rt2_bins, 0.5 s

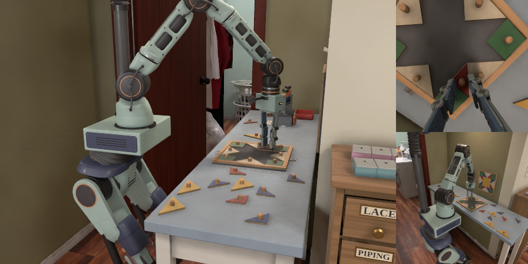R 482 192 38, 0 0 -100, -83 56 0, 28. Base. Camera 668 -1214 461, -30 92 -27, 95 31 0

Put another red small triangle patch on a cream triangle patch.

0 121 147 148 128 128 116 204 128 128 128
